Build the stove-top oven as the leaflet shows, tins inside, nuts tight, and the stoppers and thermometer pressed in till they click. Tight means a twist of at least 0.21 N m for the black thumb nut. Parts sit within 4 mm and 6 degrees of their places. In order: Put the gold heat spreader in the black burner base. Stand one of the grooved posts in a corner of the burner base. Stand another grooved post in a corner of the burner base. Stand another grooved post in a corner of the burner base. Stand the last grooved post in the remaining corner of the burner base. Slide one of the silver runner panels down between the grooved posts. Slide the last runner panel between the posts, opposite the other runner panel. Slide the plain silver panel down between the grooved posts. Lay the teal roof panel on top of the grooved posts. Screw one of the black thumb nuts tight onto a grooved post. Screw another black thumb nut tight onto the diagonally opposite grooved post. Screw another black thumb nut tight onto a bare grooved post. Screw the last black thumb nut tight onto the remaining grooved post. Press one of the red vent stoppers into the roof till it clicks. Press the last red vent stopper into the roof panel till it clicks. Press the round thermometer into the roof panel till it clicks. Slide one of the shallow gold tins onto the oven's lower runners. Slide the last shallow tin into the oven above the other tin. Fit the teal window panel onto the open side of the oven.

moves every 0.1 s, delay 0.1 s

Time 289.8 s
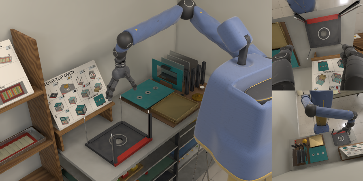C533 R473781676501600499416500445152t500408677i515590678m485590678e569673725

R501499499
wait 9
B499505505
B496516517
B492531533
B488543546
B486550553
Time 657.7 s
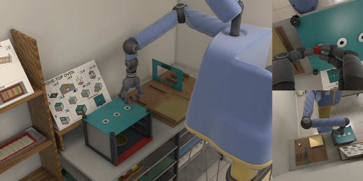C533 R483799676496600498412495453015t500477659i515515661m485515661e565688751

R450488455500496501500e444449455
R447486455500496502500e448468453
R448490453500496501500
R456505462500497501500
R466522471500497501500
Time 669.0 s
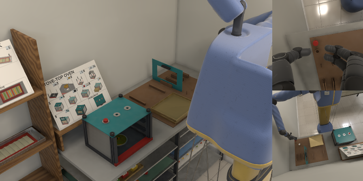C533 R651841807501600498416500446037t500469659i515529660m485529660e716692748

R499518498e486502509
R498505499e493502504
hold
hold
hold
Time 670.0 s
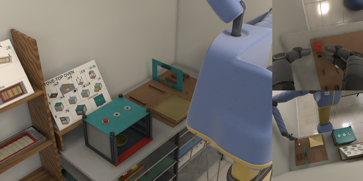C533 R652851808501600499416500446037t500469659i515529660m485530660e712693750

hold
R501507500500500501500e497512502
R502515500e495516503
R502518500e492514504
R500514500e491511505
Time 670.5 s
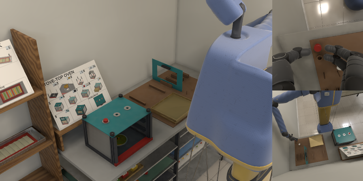C533 R652855808500600499416500445037t500469659i515529660m485530660e712697750

R500512498
R501508498
R500502499
R500500498
hold
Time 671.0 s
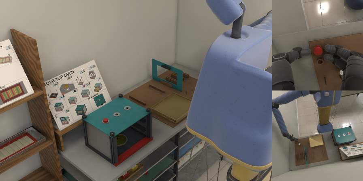C533 R652861808500600499416500446037t500469659i515529660m485530660e710700751

hold
Rt500504500i500496500m500496500
Rt500512500i500488500m500488500
Ri500488500m500488500
Rt500509500i500489500m500489500
Rt500502500m500495500
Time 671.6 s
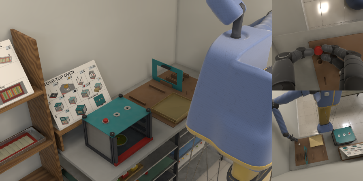C533 R652861808500600499416500446017t500479659i515520661m485519660e710700751

Rt500495499i500498498m500500499
Rt500497498i500498498
Rm500500499
Rt500503499i500496499m500497499
hold
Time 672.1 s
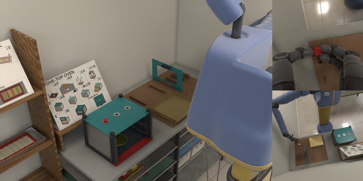C533 R652861808500600499416500446018t500476658i515517660m485517659e710700751

Rm500497500
hold
Rt500501500m500499500
R501499499
hold
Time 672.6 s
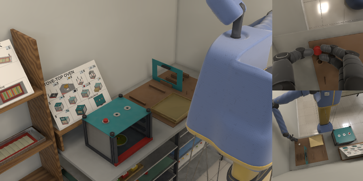C533 R652861808500600499416499446016t500477658i515517660m485516660e710700751

hold
R501491499t500502499
R501482499
R501472499m500498499
R499465497t500502499i500497499
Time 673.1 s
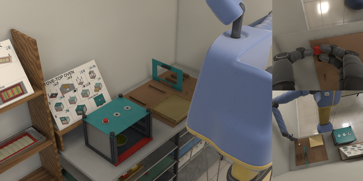C533 R652856808500600500416500446014t500478658i515515660m485515660e712699750

R494452495500499500500t500502500i500498500m500498500
R488444490t500503501i500500501m500500501
R472451479499497500500t500501500
R456466467499496500500t500502500i500499500m500499500
R445478461499495500500t500501500i500501500m500499500e483497513
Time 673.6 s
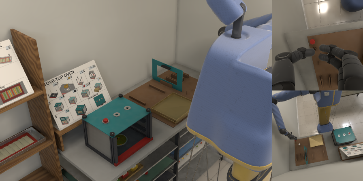C533 R644833802499600500418499443010t500481658i515514660m485514660e721695744

R449485463499496500500t500503499i500499499m500499499e481496514
R470491478499497500500t500502501i500501500m500501500
hold
Rt500501501
hold
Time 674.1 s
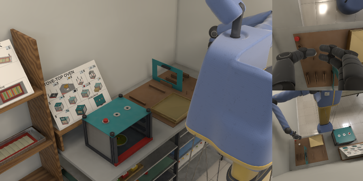C533 R628828791499600499421499439008t500483659i515514660m485514660e716693748

R500498498
hold
Rt500492500i500509500m500509500
Rt500485502i500515501m500515501
Ri500514500m500514500
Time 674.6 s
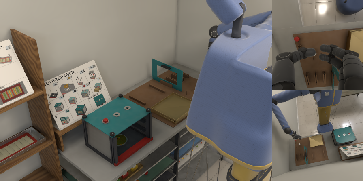C533 R628828791499600499421499439015t500480659i515518660m485518660e716693748

Rt500492501
hold
Rt500499499m500501500
Rt500500498
Rt500500499
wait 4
R500493499
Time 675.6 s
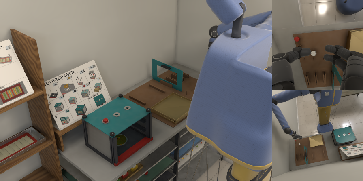C533 R629828791499600499421499439038t500469659i515529660m485529660e716693748

R500484499
R506481503
R516486510500499500500
R527500519500498499500
R535516526501497499500
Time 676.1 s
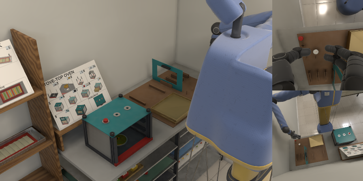C533 R633823794499600499421498438038t500469659i515529660m485529660e719693745

R538529528501497500500
R537536525
R530539519501498499500
R519539512
R509534505501499500500e484505512
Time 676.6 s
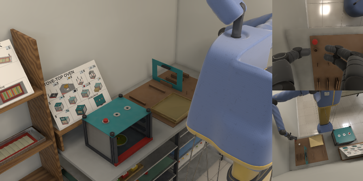C533 R650840807500600499424499435038t500469659i515529660m485529660e719695745

R503526501
R501515499
hold
R500500498
hold
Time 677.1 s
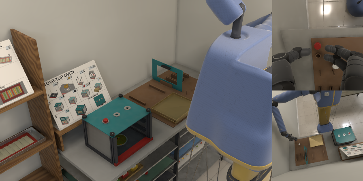C533 R652851808500600499424499435038t500469659i515529660m485529660e715697748

hold
hold
R500507499
R501515499
R502519499
R501517499
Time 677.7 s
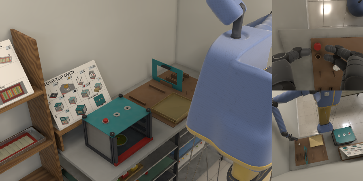C533 R652854808500600499424499435038t500469659i515529660m485529660e713698750

R500513498
R500508499501500500500
R501503498
hold
hold
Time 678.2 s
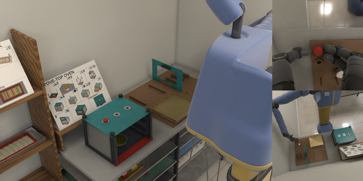C533 R652861808500600499424500435038t500469659i515529660m485529660e710700751

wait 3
R500498499
hold
hold
Rt500509500i500492500m500492500
Rt500512500i500488500m500488500
Rt500511500i500488500m500488500
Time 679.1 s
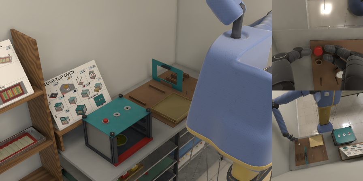C533 R652861808500600500424500435030t500473659i515526660m485526660e710700751

Rt500508500i500495500m500495500
Rt500494500i500500499m500495500
Rt500496498i500498498m500499499
hold
Rt500502499i500496500m500498499
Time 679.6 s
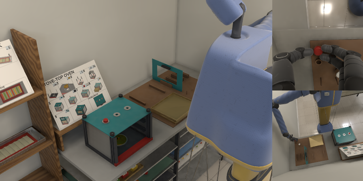C533 R652861808500600500424500435020t500476658i515519659m485517660e710700751

Rt500502500
Ri500497500
hold
hold
R501491499i500497499
R501482499
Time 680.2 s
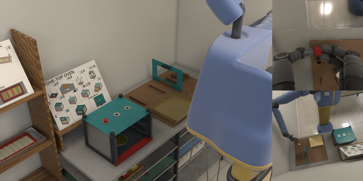C533 R652861808500600500424500435018t500477658i515518660m485517660e710700751

R501472499t500502499i500496499m500497499
R499465498
R494452495t500502500
R488444490t500505501i500500501m500500501
R472451479499499500500
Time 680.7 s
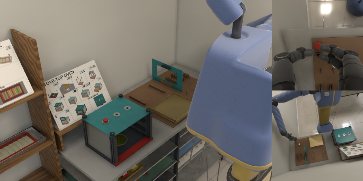C533 R652846808500600500424500435013t500479658i515514659m485514659e718696746

R456466467499498500500t500501500i500499500m500499500e494495505
R445478460499497499500t500501499i500498499m500498499e483495513
R454486467t500501500i500500501m500500501
R477493483i500501501m500501501
hold
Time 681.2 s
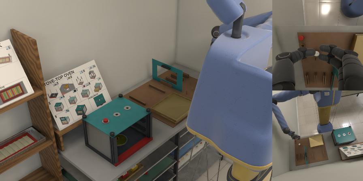C533 R632829794500600500426500432008t500483658i515514660m485513659e717693747

hold
R501498498500500500500t500494501i500507500m500507500
Rt500485502i500515500m500515500
hold
hold
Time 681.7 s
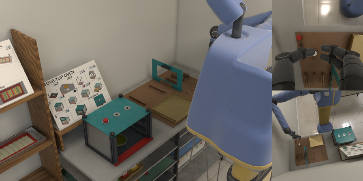C533 R630829792500600500426500432020t500478659i515520660m485520660e716693748

Rt500497500
Rt500499499
hold
Rt500500499
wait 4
R500494499
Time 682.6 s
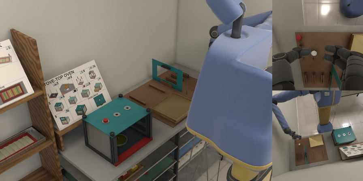C533 R630829792500600500426500432038t500469659i515530661m485529660e716693748

R500482499
R506479503
R521491514500501500500
R536511524
R544529530500502500500
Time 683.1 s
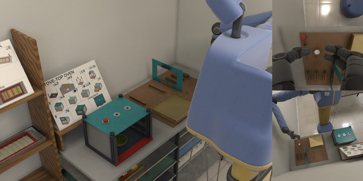C533 R636825797500600499426500433038t500469659i515530661m485529660e719693745

R542540528
R532546521501501500500
R520545512501501500500
R508536504e483506512
R502524500
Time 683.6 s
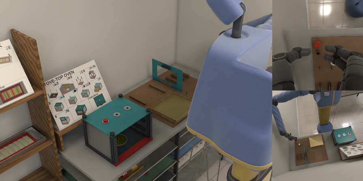C533 R652847808500600498424499435038t500469659i515530661m485529660e717696747

R500510499
hold
hold
R499498498
hold
